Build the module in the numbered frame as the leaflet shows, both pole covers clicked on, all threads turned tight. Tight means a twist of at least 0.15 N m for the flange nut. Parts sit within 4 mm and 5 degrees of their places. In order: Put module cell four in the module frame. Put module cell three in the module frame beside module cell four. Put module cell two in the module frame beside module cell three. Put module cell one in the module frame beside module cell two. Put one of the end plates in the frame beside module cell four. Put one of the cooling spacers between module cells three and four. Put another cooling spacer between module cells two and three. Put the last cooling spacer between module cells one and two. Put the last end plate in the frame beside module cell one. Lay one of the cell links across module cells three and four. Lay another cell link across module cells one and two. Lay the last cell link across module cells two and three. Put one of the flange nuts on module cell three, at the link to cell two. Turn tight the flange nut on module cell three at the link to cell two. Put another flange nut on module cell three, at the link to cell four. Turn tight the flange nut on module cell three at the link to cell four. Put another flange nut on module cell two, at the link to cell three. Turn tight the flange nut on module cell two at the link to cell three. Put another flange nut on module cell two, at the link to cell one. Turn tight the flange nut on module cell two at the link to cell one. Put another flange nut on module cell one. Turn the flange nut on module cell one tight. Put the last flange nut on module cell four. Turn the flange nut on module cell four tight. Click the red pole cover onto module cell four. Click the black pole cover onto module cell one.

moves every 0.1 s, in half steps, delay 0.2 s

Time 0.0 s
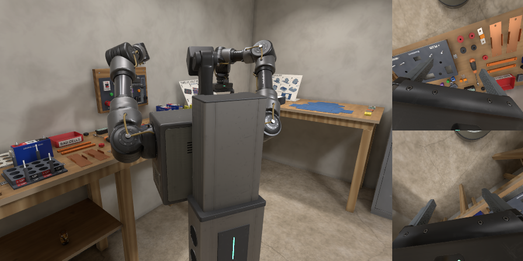C518 R536573586500600500406500466110e577503537 L412562557499600500406500466110e425506495

hold
R500498500 L500498500
R500490500e500492500 L500492500e500492500
R500482500e500482500 L500482500e500480500
R500470500e502470501 L501470498e498470499
R501462498e502462501 L501462498e498462499
R501452498e500454500 L500452500e502456501
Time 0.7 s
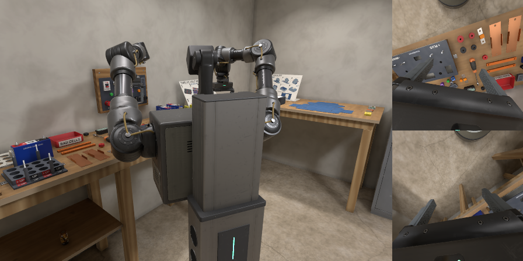C518 R536570586500600500406500466110e577500537 L412559557499600500406500466110e425503495

R500446500e497450497 L500446500e506452502
R500440500e495446496 L500440500e506450502
R500444500e497448497 L500442500e502450501
R498446499e498448499 L498444499e500450500
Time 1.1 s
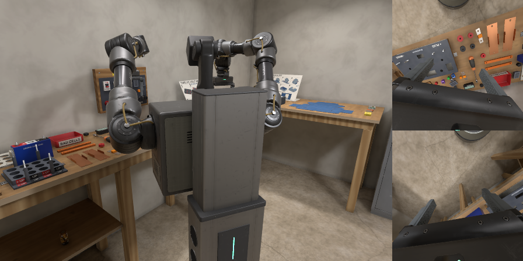C518 R536562586500600500406500466110e576490537 L412551557499600501406500466110e426494495

R498448499e498448499 L500446500e499448497
R500448500e500450500 L500448500e498450499
R500448500e500450500 L500448500e500450500
R500450500e500450500 L500450500e500450500
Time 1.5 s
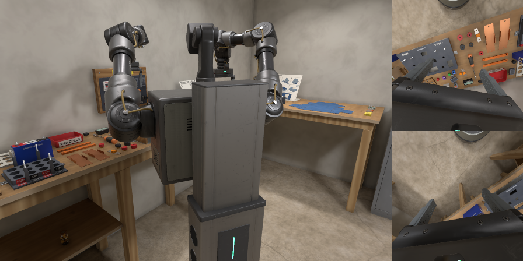C518 R535550586500600500406500466110e576480537 L412539557499600501406500466110e426484495

R500450500e500448500 L500448500e500450500
R501448498e501450498 L499448502e500450500
R501448498e500450500 L500448500e500450500
R500448500e500450500 L500448500e500450500
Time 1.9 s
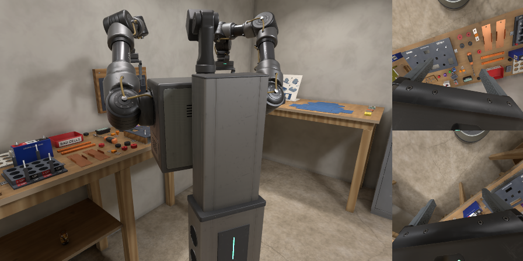C518 R536541586500600500406500466110e576470537 L412530557499600501406500466110e426474495

R500450500e500450500 L500448500e500450500
R500450500e500450500 L500448500e498450499
R500446500e499448497 L498446499e499448497
R500446500e498448499 L498448499e500450500
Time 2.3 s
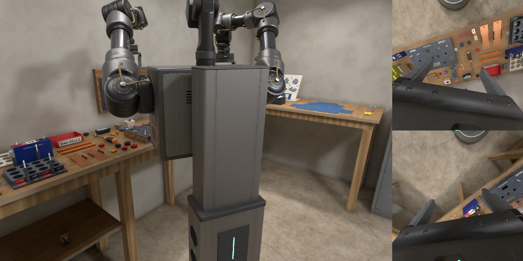C518 R536531586500600500406500466110e576460537 L412520557499600501406500466110e426464495

R500446500e498448499 L500448500e500450500
R501450498e500450500 L500448500e500450500
R500448500e500450500 L500446500e501448498
R500448500e500450500 L500446500e500450500
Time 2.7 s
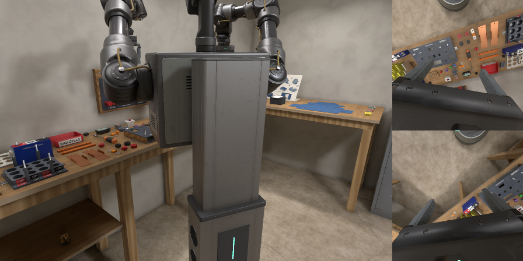C518 R536520586500600500406500466110e576450537 L412509557499600501406500466110e426454495

R500448500e498450499 L500448500e500450500
R501450498e500450500 L500450500e500450500
R501454498e502452501 L500454500e498452499
R500460500e505456504 L500460500e494452500
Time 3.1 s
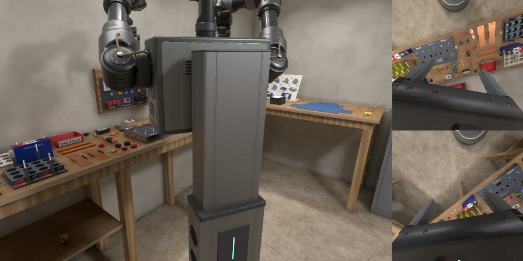C518 R536510586500600500406500466110e576440537 L412499557499600501406500466110e426444495

R500472500e503466503 L500470500e492462499
R500482500e502478501 L499482502e494476500
R498492499 L500492500
hold
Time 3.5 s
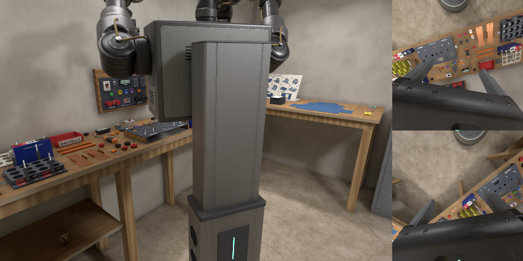C518 R536504586500600500406500466110e577433538 L412493557499600501406500466110e425436495

hold
hold
L480514490500520500500e467490480
L462530481500542500495e438482462
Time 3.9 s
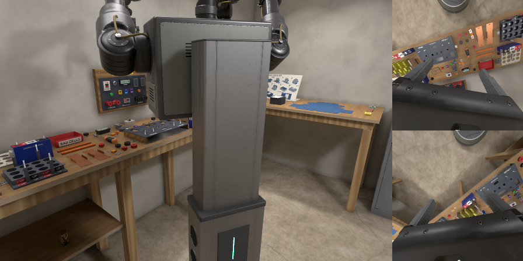C518 R535504586500600500406500466110e577433537 L412493557500600500406500466110e425436494

L446542474500560500500e420484451
L439546469501568498491e425490457
L428556465501580498500e417504460
L421566460500592500496e405518462
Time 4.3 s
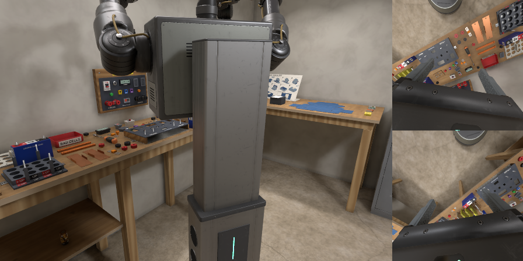C518 R535504586500600500406500466110e577433537 L404500553500600500400500499101e413433487

L414574457500602500500e400532464
L408576455500606500496e401542467
L405578453500608500500e408546466
L405578453500608500496e415550466
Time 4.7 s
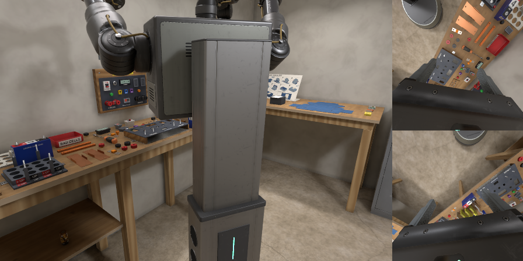C518 R536504586500600500406500466110e577433538 L388513545500600500420500559093e394439480

R501498498 L406578454500608500500e418554467
L408576455500608500496e425556468
L408576455502608501500e431558468
L406578454502608501496e437560468
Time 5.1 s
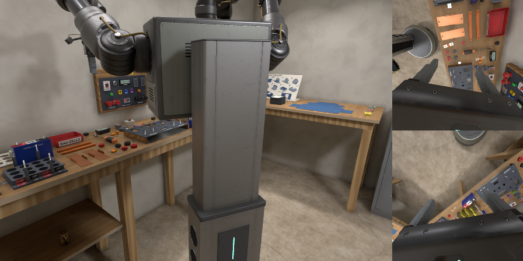C518 R535504586500600500406500466110e577433537 L372527537501600500469500595085e378449474

L406578454500608500500e443564471
L405576453499610502496e447564470
L405578451501610503500e451564476
L406576454502610501495e457564474
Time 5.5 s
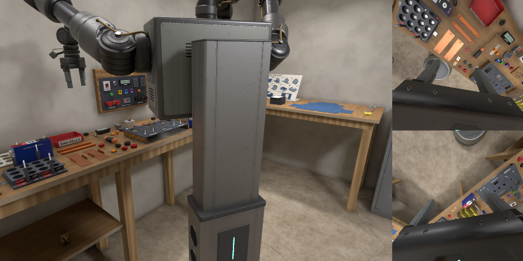C518 R536504586500600500406500466110e577433537 L354542529501600500539500592077e367461469

L408576455502608501500e462566481
L408576455502608501496e465572484
L408576455502608501500e472572489
L408576455502608501497e478572496
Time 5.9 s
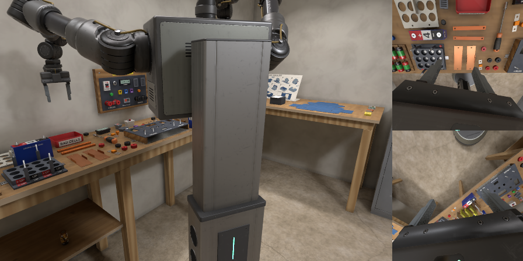C518 R536504586500600500406500466110e577433537 L334558519501600500593499536068e359474465

L411574458501604503500e486570507
L415572460501600503497e492570514
L426568464501588503500e500570522
L441568470500572500500e504562527
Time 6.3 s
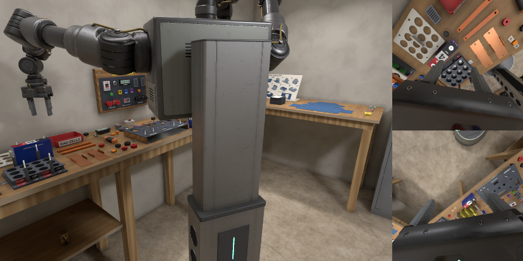C518 R535504586500600500406500466110e577433537 L318571511501600500597499476062e356487466

L464564483500546500500e506550524
L483556493e505542515
L496534500e502526505
Le499512502
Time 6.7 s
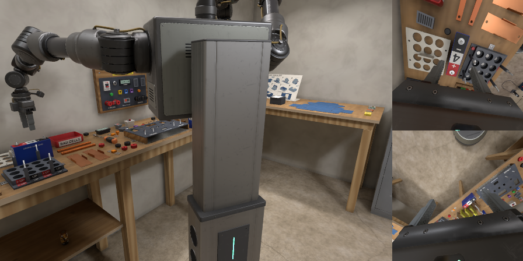C518 R535504586500600500406500466110e577433537 L308586506501600500578499438062e357498470

hold
L503498499
hold
hold
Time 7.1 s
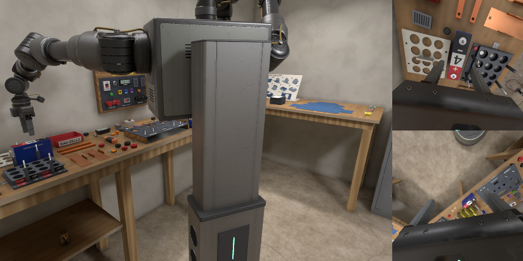C518 R536504586500600500406500466110e577433537 L308588506500600500578500438062e357500470

hold
L500522500500502500500
L499544502
L500562500
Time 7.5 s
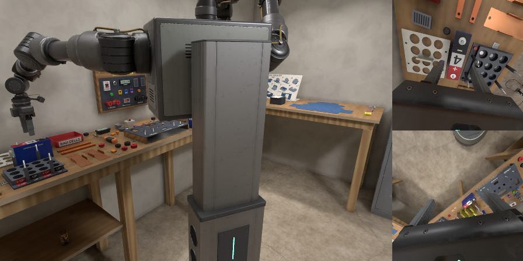C518 R535504586500600500406500466110e577433537 L308588506500600500578500438062e357500470

L499562502
L500556500
L500548500
L500528500501500503500
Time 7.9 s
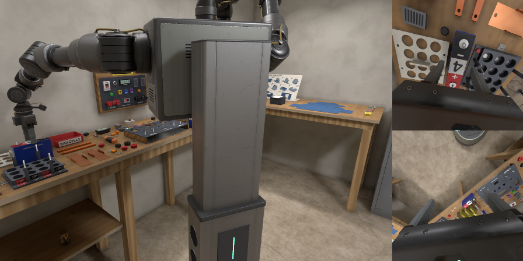C518 R535504586500600500406500466110e577433537 L308601506501600500578499437062e359509473

L500512500
hold
L501500498500500500460
L500498500500500500460
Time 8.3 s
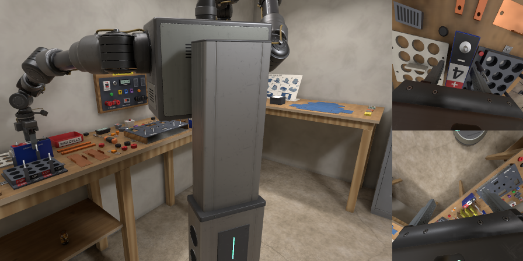C518 R536504586500600500406500466110e577433537 L308604506499600500578500437062e359512473

L500498500500500500460
L500498500500500500460
L500500500500500500460
hold
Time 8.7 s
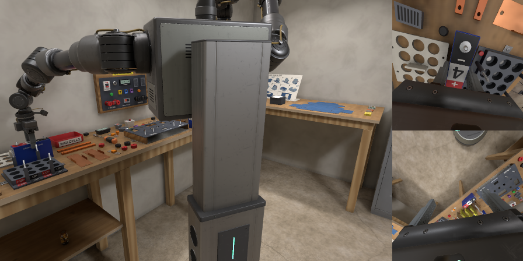C518 R535504586500600500406500466110e577433537 L308604506500600500578500437040e359511473

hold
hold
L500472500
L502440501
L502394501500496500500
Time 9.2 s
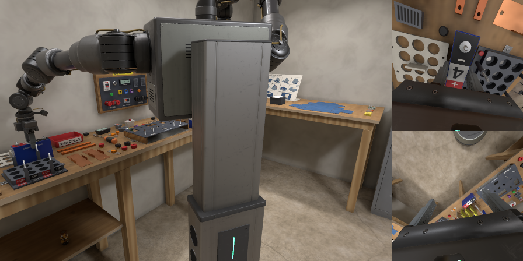C518 R535504586500600500406500466110e577433537 L308603506500600500578500437040e359511472

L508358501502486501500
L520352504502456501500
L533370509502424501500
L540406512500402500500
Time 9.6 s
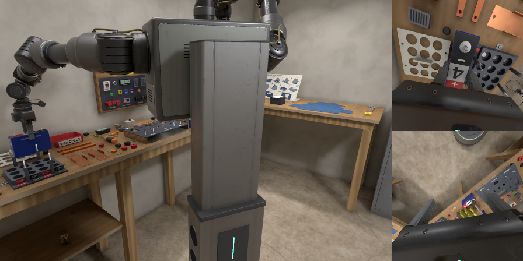C518 R535504586500600500406500466110e576433537 L308586506500600500581500442040e357495468

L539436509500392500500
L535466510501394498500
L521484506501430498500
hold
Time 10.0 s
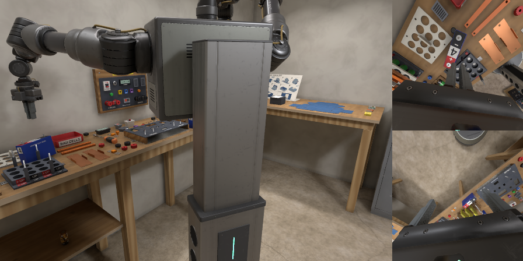C518 R536504586500600500406500466110e577433537 L316568509499600501599501511000e355488462

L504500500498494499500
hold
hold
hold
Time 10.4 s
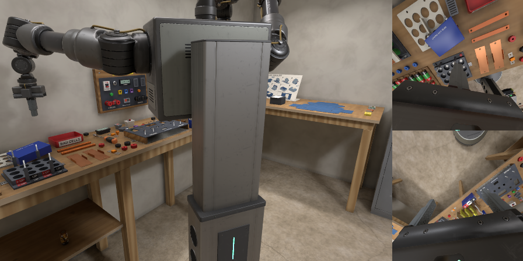C518 R535504586500600500406500466110e577433537 L317567509500600500597500525000e355488462

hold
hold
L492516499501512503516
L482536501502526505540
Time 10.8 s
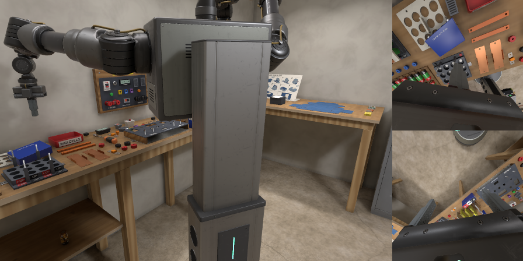C518 R535504586500600500406500466110e577433537 L317567509500600500597500525000e355488463

L470560501503540510540
L462574502504548510540
L457582500506554511540
L457584500508556512540
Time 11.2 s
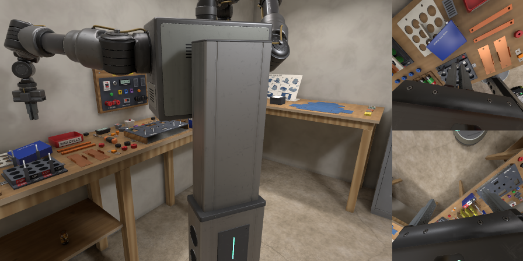C518 R536504586500600500406500466110e577433537 L314575509496600501600504506021e355493463

L459582501511554511540
L462578502511552511540e495558491
L469564503510544508538e497554497
L475548503509534506500
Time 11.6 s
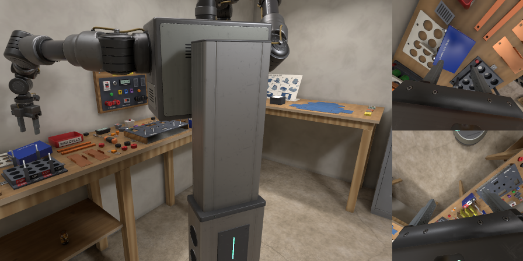C518 R535504586500600500406500466110e577433537 L306591509491599509595511471079e354503462

L486528503505520504500
hold
hold
L501498498
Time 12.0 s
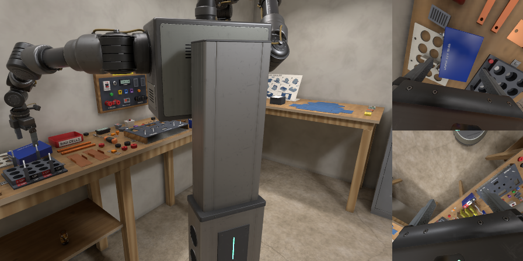C518 R535504586500600500406500466110e577433537 L301600510490598515587516453110e354508462

hold
hold
hold
hold
